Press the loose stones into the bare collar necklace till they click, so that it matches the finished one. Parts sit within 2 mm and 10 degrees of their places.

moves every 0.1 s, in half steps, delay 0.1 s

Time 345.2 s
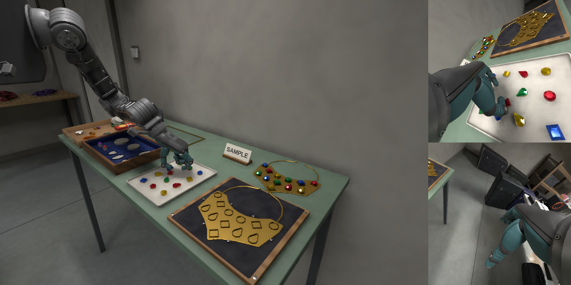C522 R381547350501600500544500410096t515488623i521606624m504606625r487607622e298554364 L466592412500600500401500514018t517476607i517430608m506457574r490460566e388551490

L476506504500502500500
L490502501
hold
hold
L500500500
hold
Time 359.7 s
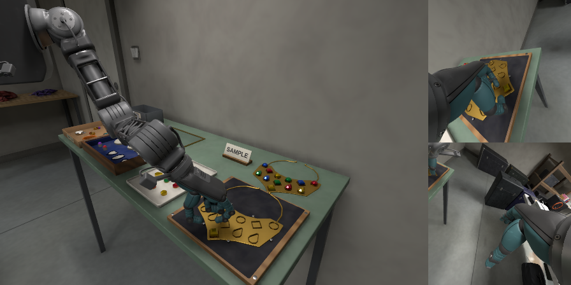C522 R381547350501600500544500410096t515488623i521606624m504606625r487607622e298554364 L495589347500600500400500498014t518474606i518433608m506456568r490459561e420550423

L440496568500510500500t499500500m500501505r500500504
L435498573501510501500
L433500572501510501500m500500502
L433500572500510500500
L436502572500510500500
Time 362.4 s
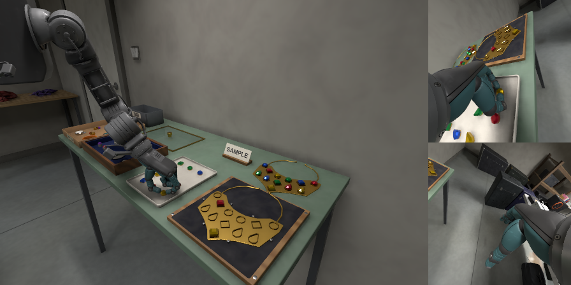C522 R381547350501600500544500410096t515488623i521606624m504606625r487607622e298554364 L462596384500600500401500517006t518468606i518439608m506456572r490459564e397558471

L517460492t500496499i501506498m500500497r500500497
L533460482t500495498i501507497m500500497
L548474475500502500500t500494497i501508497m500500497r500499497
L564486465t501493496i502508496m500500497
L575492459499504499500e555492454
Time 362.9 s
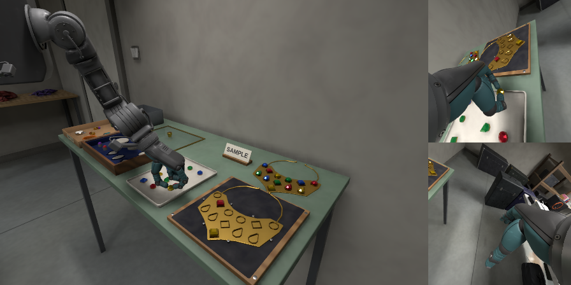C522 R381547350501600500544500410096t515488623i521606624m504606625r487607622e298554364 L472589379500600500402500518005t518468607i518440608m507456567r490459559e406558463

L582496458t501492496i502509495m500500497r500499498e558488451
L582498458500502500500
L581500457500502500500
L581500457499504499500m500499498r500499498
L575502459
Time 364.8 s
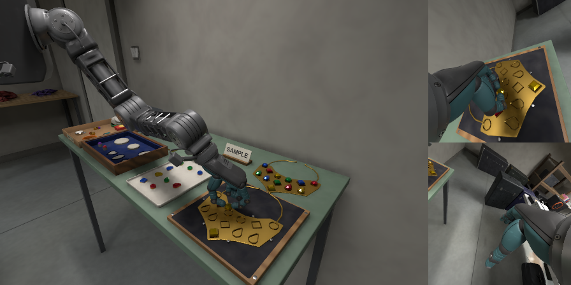C522 R381547350501600500544500410096t515488623i521606624m504606625r487607622e298554364 L508589360500600500403500522006t518468607i519440608m507455563r490457556e428549438

L500518503
L500514500
L499512501
L496512501
L493520504
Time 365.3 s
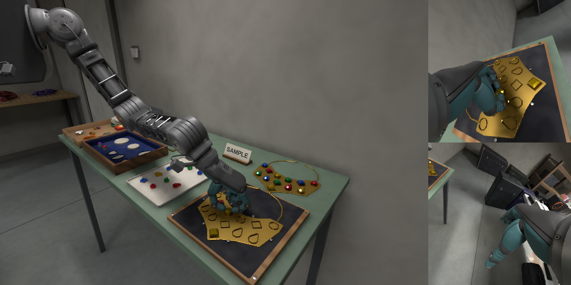C522 R381547350501600500544500410096t515488623i521606624m504606625r487607622e298554364 L508593360500600500402500522006t518468607i519440608m507455563r490457556e427550438

L490528507
L489528508
hold
L490526507
hold
L491524506t500495498i501508497
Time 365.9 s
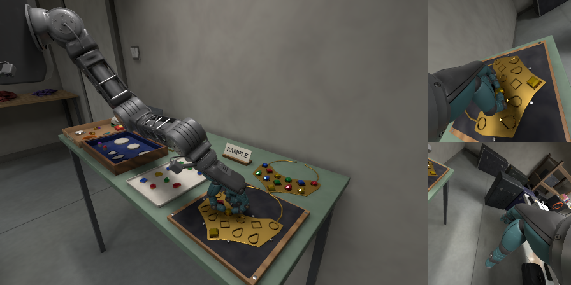C522 R381547350501600500544500410096t515488623i521606624m504606625r487607622e298554364 L508594360501600499402502522006t518468605i519438607m507455563r490457556e426550439

L497514503t500498499i500503499
L500502500t500501500i500499500
L501496499t500504500i500497500
L501490501t500506502i500495500
L497482508t500504500i500495500m500500501
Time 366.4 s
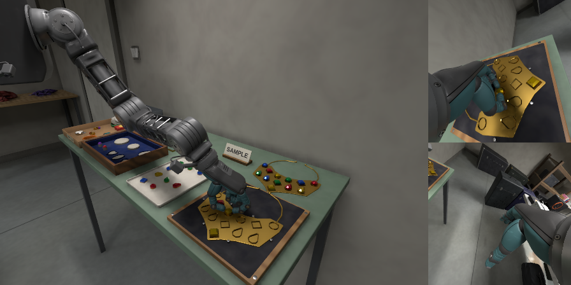C522 R381547350501600500544500410096t515488623i521606624m504606625r487607622e298554364 L508593360500600500402500522009t518470605i518437607m507455563r490457556e427550437

L491478517t499503500i499497500m500501505r500502505
L483482534t499501500i499498500m500500506r500503506
L473486552500502500500m500500506r500502508
L464492572m500500506r500501506e480512579
L459496583501502501500m500501505
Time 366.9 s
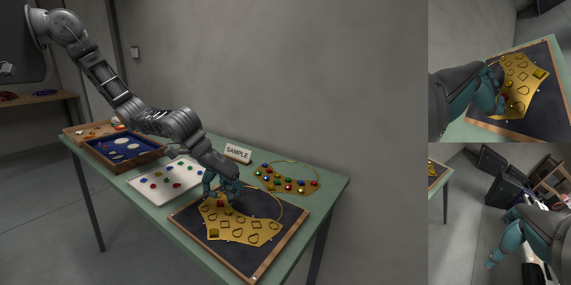C522 R381547350501600500544500410096t515488623i521606624m504606625r487607622e298554364 L503588369501600500403501522015t517474606i517432607m507456569r490460563e425552445

L456500589501504501500r500500502
L454500590r500500501
L454500590500502500500m500500501
L456500589500502500500
L454502587
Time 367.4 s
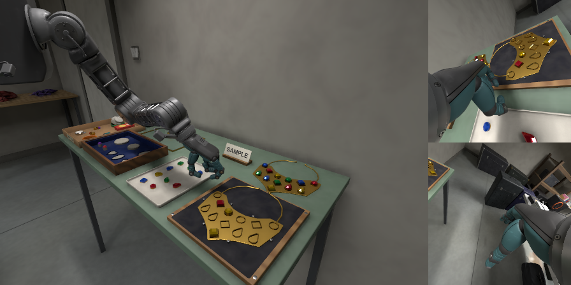C522 R381547350501600500544500410096t515488623i521606624m504606625r487607622e298554364 L491588393501600500403501525014t517474606i517432607m507457574r490460566e414553470

L454502587501502501500
L459506583501504501500
L463512576e446474565
L471516559
L479516544
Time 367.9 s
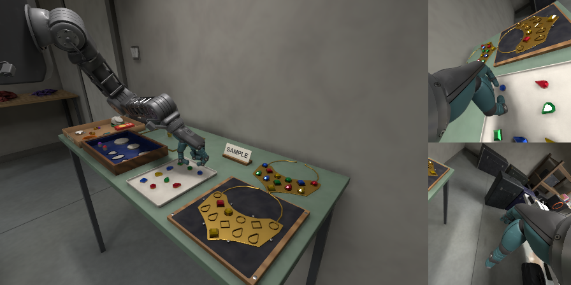C522 R381547350501600500545500410096t515488623i521606624m504606625r487607622e298554364 L480590416500600500404500527014t517474606i517432607m507457574r490460566e398549490

L487512524
L493510513
L499506504500502500500
hold
L500500500
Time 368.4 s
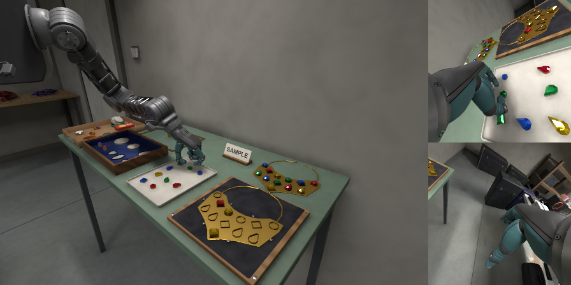C522 R381547350501600500544500410096t515488623i521606624m504606625r487607622e298554364 L477592421500600500404500528014t517474606i517432607m507457574r490460566e392546495

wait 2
L500514500t500495500i500505500
L499524501
L497520500
L500510500i500505500
hold
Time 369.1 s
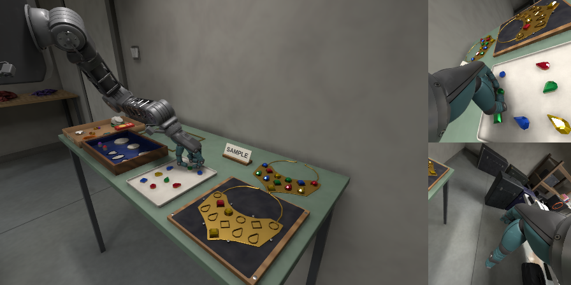C522 R381547350501600500544500410096t515488623i521606624m504606625r487607622e298554364 L477596421500600500404500528008t517469606i518436608m507457574r490460566e391547495

Lt500499500i500505500
Lt500501500i500501500
Lt501498498i501503498m500500499r500500499
Lm500500497r500500497
L499498499t501496499i501504499
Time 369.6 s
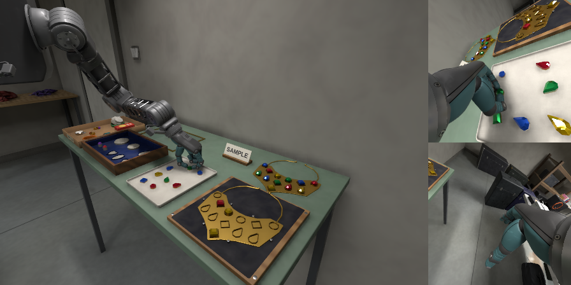C522 R381547350501600500544500410096t515488623i521606624m504606625r487607622e298554364 L477596421500600500404500528006t517469606i518440608m507457574r490460566e391547494

L503480492t500496499i501505499m500500497r500500497
L510462482500498500500t500495499i501506498m500500497r500500497
L520462466t500494497i501507497m500500497
L527474451t500493496i501508496m500500497r500500497
L537486432e562516452
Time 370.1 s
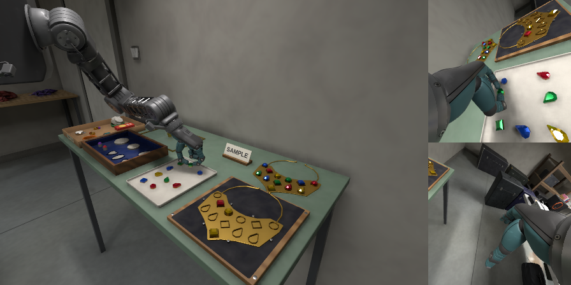C522 R381547350501600500544500410096t515488623i521606624m504606625r487607622e298554364 L479590417500600500404500527005t518469607i519440608m507457569r490460561e395548492

L546492421500498500500t500491496i501509495m500500497r500499498
L549496415
L547500414500498500500m500500497r500499498
L547500414
L547500414
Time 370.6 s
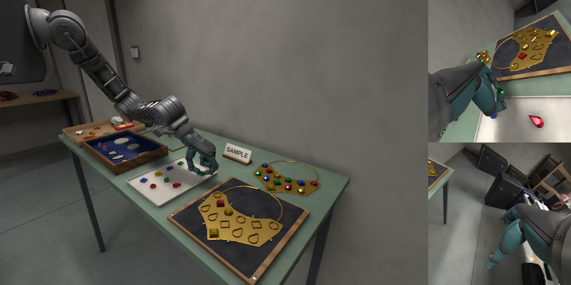C522 R381547350501600500544500410096t515488623i521606624m504606625r487607622e298554364 L491588396500600500403500525005t517468607i518440608m507457565r490459558e412553474

L549500415499498499500t501491495m500499498r500499499
L549500415
L547500414500498500500
L547500414500498500500
L544500420
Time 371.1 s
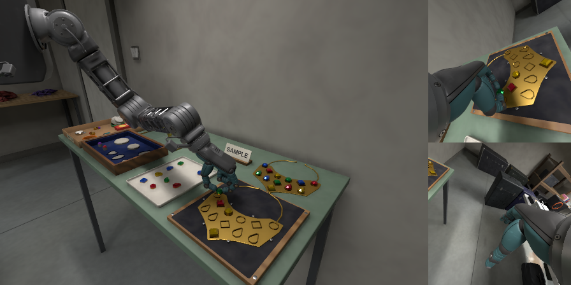C522 R381547350501600500544500410096t515488623i521606624m504606625r487607622e298554364 L504588373500600500403500524006t517468607i518440608m507456563r490458556e425551451

L539502428
L531504444499498499500
L521504459
L513504476
L506504489
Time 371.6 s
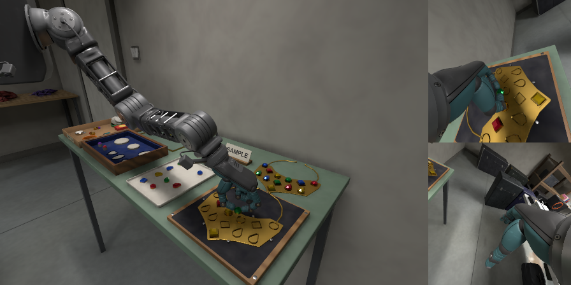C522 R381547350501600500544500410096t515488623i521606624m504606625r487607622e298554364 L514589355500600500403500523006t517468607i518440608m507456563r490458556e431545431

L503502497
L501500499
hold
hold
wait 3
L500508500500492500500
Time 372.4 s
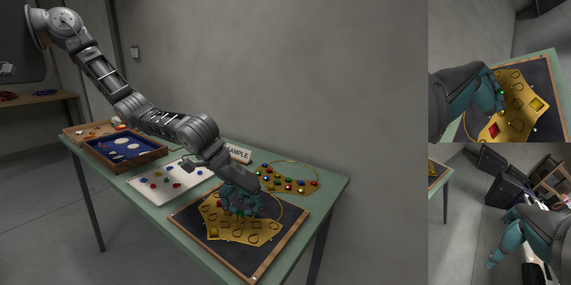C522 R381547350501600500544500410096t515488623i521606624m504606625r487607622e298554364 L515589353500600500403500523006t517468607i518440608m507456563r490458556e432545429

L501514501500486500500
L500514500
L500512500
L499514501
L497516503
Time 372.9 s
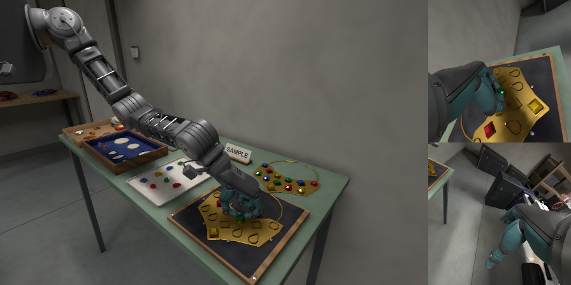C522 R381547350501600500544500410096t515488623i521606624m504606625r487607622e298554364 L515592353500600500401500517006t517468607i518440608m507456563r490458556e431545428

L491520506
L489528508
L489528508
hold
hold
L496514504t501496499i501506499
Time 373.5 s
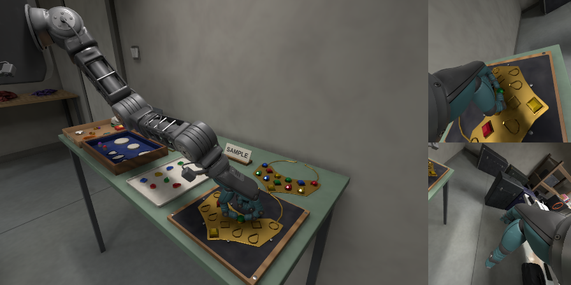C522 R381547350501600500544500410096t515488623i521606624m504606625r487607622e297554364 L515593353501600499401501517006t517468605i518439607m507456563r490458556e430546429

L500502500t500500501i500501500
L501496499t500502500i500498500
L500492500t500505500i500495499
L493482507i499494500e503502514
L484478515500498500500t500504500m500501505r500501504e498508527
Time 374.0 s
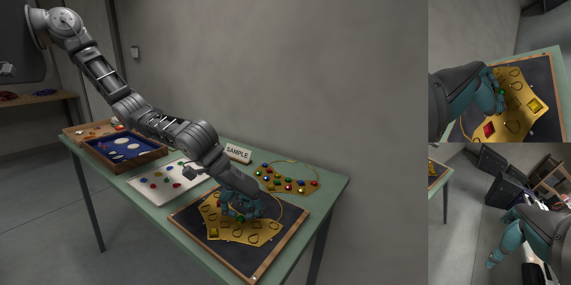C522 R381547350501600500544500410096t515488623i521606624m504606625r487607622e298554364 L515592353500600500401500517010t517471606i518436607m507456563r490458556e431545428

L469482528m500502507r500502506
L453490541500498500500i500499500m500501509r500502507
L436494555501498501500t500501501r500501505
L425496566501496501500m500499505r500500504
L420498570
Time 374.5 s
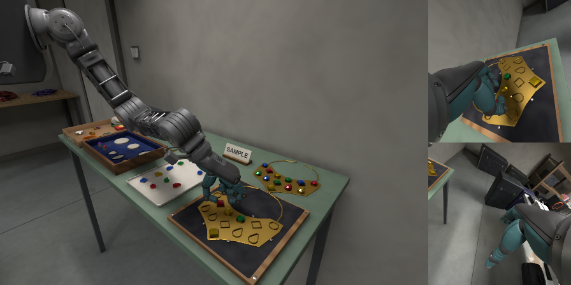C522 R381547350501600500544500410096t515488623i521606624m504606625r487607622e298554364 L503588364500600500401500515014t517474606i517432607m507457572r490460564e426551440

L418502570500498500500
L418502570500496500500
L419500572501496501500
L419500569501496501500e443504579
L419502569e442496577
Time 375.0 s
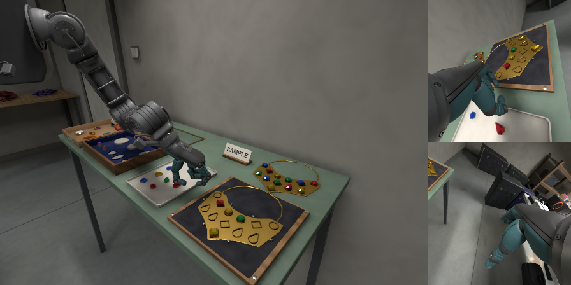C522 R381547350501600500544500410096t515488623i521606624m504606625r487607622e298554364 L478588385501600500401501511015t517474607i517432607m507456574r490459566e408557467

L425508566501498501500e437494573
L430514560501496501500e439490563
L445516546
L462516532
L479514518
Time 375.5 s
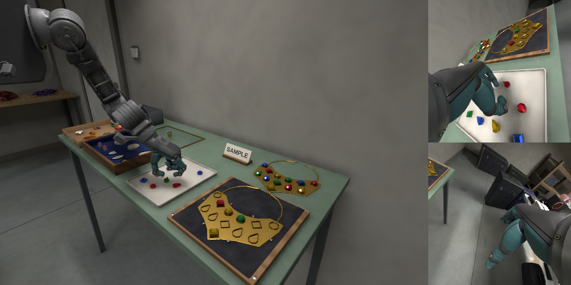C522 R381547350501600500544500410096t515488623i521606624m504606625r487607622e298554364 L462591399500600500400500509015t517474607i517432607m507456574r490459566e395555481

L489510511
hold
hold
hold
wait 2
L500514500500498500500t500495500i500505501
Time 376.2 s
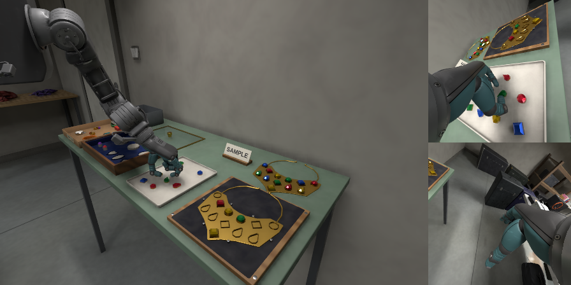C522 R381547350501600500544500410096t515488623i521606624m504606625r487607622e298554364 L460592401500600500400500509015t517474607i517432607m507456574r490459566e391554484

L500524500
L499520499
L500510500t500498500i501506500
Li501506499
Lt500502499i501506499
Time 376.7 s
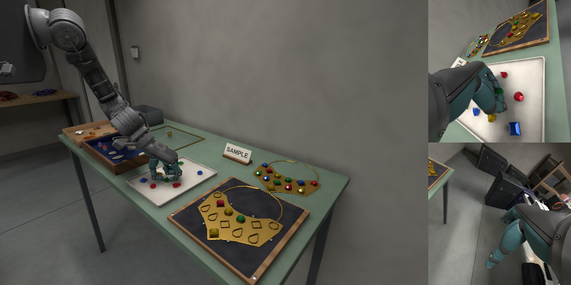C522 R381547350501600500544500410096t515488623i521606624m504606625r487607622e298554364 L460596401500600500400500508007t517469607i518438609m507456574r490459566e390554483

Lt500501499i500501499
Lt500497498i500502498m500500499r500500499
Lt501494498i501503498m500500497r500500497
L501498499t501496499i501504498
L504480493500502500500i501506498m500500497r500500497
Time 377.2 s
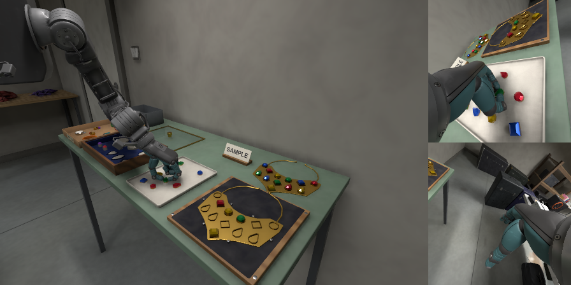C522 R381547350501600500544500410096t515488623i521606624m504606625r487607622e298554364 L460596401500600500400500508005t518469606i518441608m507456573r490459565e390554483

L511462486500506500500t500495498i501508497m500500497r500500497
L524462473499514501500i501509496m500500497
L536474462499520501500t499494497m500500497r500500497e552498485
L546486449500526500500e565496478
L554492438500532500500m500500497r500499497e571494469
